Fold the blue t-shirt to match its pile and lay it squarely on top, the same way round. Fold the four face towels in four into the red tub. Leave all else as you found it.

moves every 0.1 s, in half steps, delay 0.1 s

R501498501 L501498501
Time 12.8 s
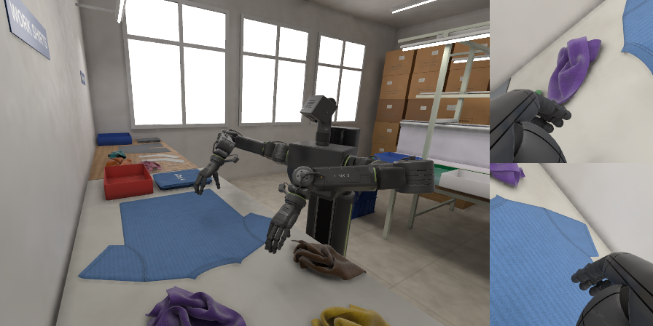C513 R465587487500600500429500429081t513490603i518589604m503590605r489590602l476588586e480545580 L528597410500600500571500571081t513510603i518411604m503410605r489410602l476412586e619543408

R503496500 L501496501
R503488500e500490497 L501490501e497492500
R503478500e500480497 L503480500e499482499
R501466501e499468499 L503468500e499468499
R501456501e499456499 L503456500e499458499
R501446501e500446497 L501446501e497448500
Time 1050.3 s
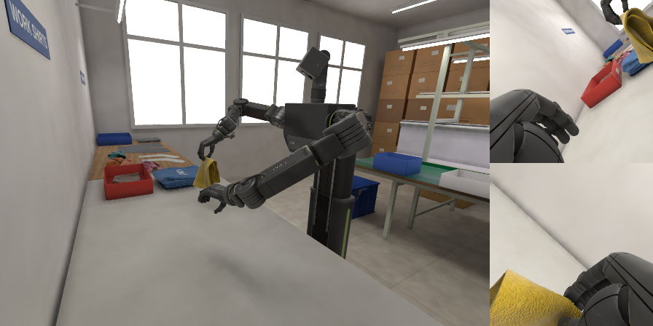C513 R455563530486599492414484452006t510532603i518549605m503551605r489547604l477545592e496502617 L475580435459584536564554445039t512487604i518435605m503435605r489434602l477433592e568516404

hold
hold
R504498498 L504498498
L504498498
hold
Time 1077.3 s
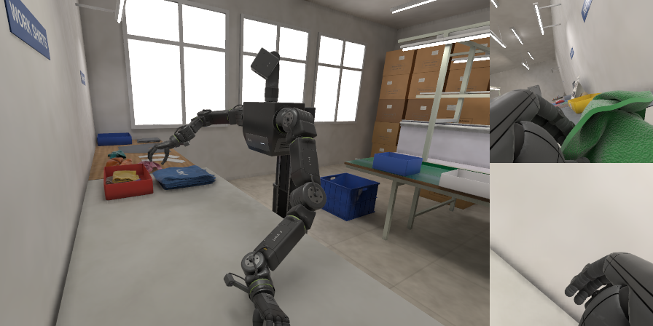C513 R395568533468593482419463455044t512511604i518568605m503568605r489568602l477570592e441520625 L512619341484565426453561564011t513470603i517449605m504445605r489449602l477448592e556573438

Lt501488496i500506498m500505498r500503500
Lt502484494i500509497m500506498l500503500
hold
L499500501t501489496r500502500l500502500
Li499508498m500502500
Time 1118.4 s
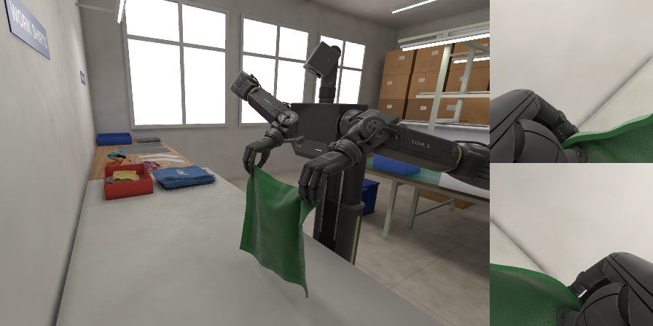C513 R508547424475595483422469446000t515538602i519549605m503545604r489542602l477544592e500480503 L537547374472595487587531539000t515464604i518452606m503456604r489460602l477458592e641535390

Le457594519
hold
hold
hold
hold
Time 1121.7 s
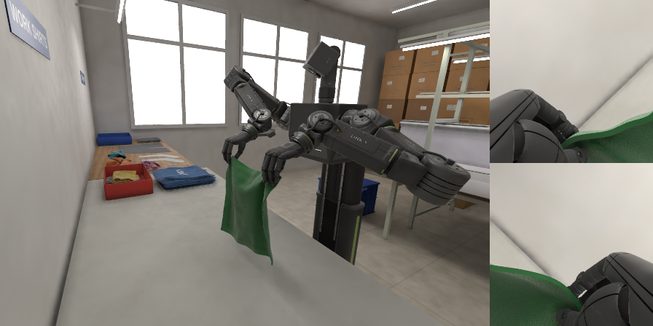C513 R489547454476596483421471446000t515538602i519549605m503545604r489542602l477544592e491471532 L517546404473596488587530540000t515464604i518452606m503456604r489460602l477458592e611536381

hold
L501498501501500499500
hold
hold
hold
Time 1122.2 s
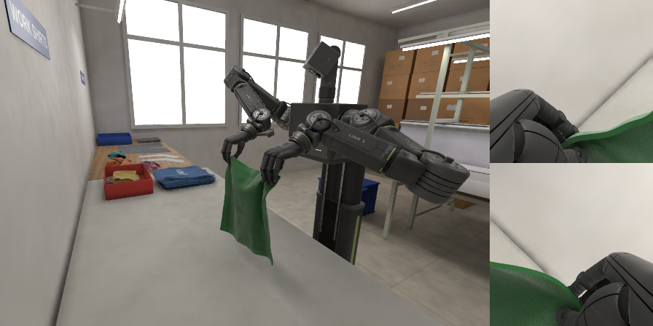C513 R489546454476596483421471446000t515538602i519549605m503545604r489542602l477544592e491470533 L517546404474596488587529540000t515464604i518452606m503456604r489460602l477458592e611536381

hold
hold
hold
hold
hold
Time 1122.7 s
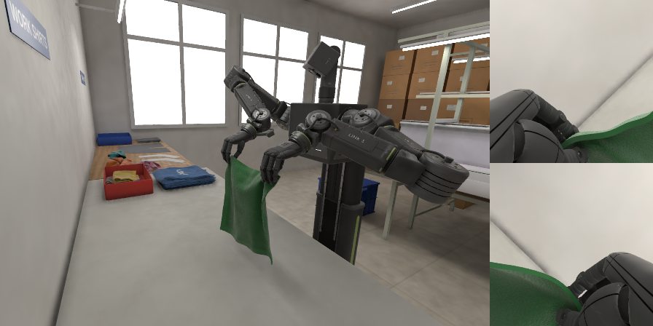C513 R489546454476596484421471446000t515538602i519549605m503545604r489542602l477544592e491470533 L517546404474596488587529540000t515464604i518452606m503456604r489460602l477458592e611536381

hold
hold
hold
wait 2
R470514488501498499500 L473512485e486492497
R433530469503498497500 L438530463501500496500e462490497
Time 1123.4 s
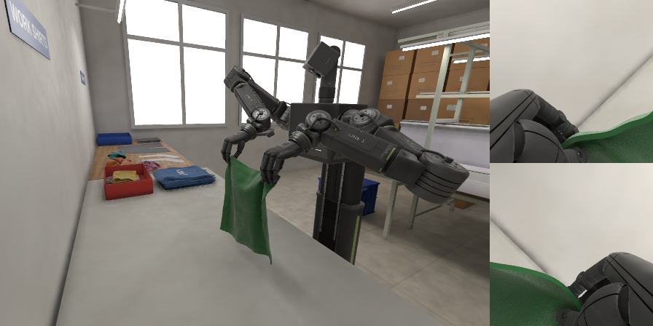C513 R489547454476596483421471446000t515538602i519549605m503545604r489542602l477544592e491471533 L517546404474596488587529540000t515464604i518452606m503456604r489460602l477458592e611536381

R377556435505500491500e466570475 L380556429503500491500e421506502
R333580409508500489500e457606456 L334580404504500487500e379528517
R314616399510500484500e453648439 L317616396507500484500e358544533
R321646403510500484500e464676424 L323646402508500483500e351556551
R350668423510500484500e483700425 L353668420507500481500
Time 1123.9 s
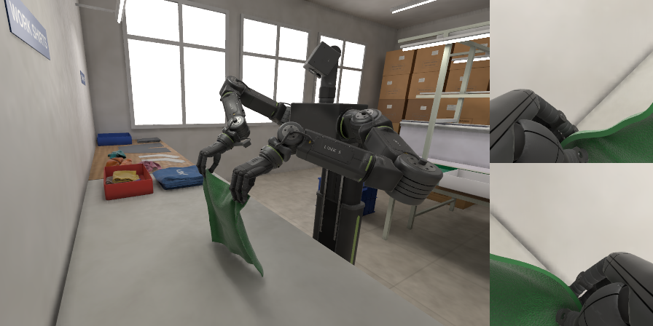C513 R462561439484598489419481444000t515538602i519549605m503545604r489542602l477544592e484492523 L490561388482598492589520540000t515465604i518452606m503456604r489460602l477458592e589540385

R383672440508500486500 L387674439505500483500
R420654462508500489500 L424654458505500486500
R450624477505500491500 L453622474503498489500
R474578489t500515493 L477578486501498493500
R490542496 L490542496
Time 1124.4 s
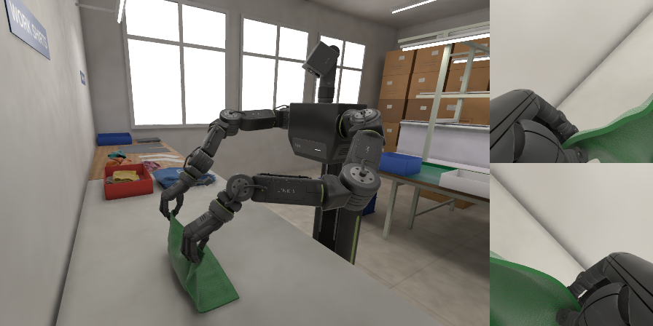C513 R441592428494600496418493443000t515538602i519549605m503545604r489542602l477544592e487522509 L470592377493600497591507541000t515465604i518452606m503456604r489460602l477458592e570547396

hold
hold
R503500503i498487495 L503500503
hold
hold
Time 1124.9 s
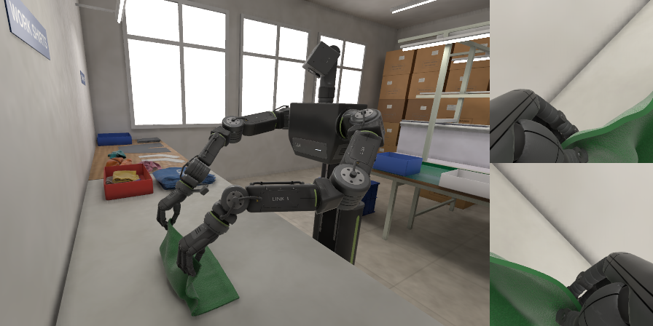C513 R440596428494600496418493443000t515538603i519549605m503545604r489542602l477544592e488524508 L470596377494600497591507541000t515465604i518452606m503456604r489460602l477458592e569548397

hold
hold
hold
R504496504
hold
hold
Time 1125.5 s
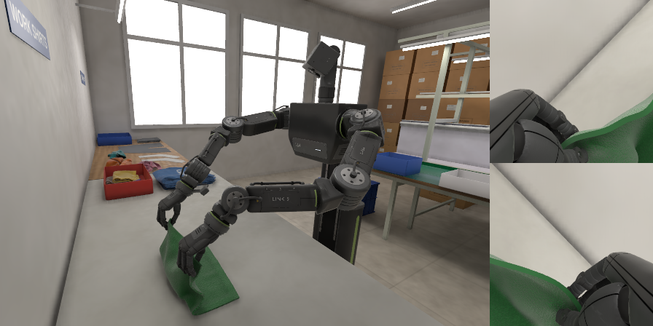C513 R441596428494600496418493444000t515538603i519549606m503545604r489542602l477544592e488524508 L470596377494600497591507541000t515465604i518452606m503456604r489460602l477458592e569548397

hold
hold
R519510515496500507500 L517508511496500510500
R534520525490502516500e482508539 L532520519492502520500
R550528531484502523500 L544528526488502527500
R553530531481502526500 L547530529486502529500
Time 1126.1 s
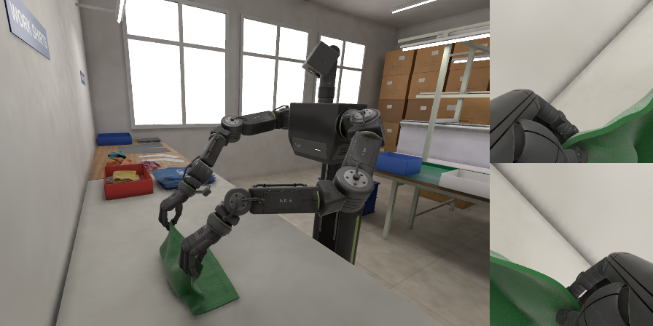C513 R443598430489599494418487444000t515538603i519549606m503545604r489542602l477544592e485524513 L472598378488599494590513541000t515465604i518452606m503456604r489460602l477458592e576552395

R552530530481502526500 L547530529488502530500
R546530527481502526500 L543532527488504530500
R543530525481500526500 L540532525488504530500
R542530523482500527500 L539532523486504529500
R539530520482500524500 L537530522489502526500
